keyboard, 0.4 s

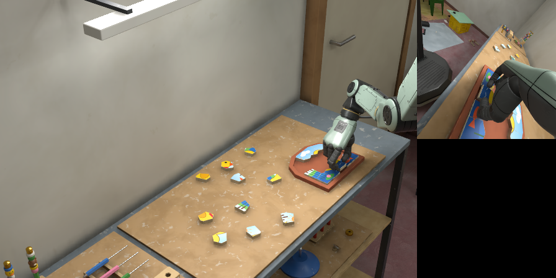R 420 1188 1657, 0 100 0, -68 0 -73, 19, tips 22 29 129, 23 81 131, 8 54 76, -13 52 67. Base. Camera 1227, -1 54 84, 100 2 0

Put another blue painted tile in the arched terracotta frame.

> d3 f8 x15
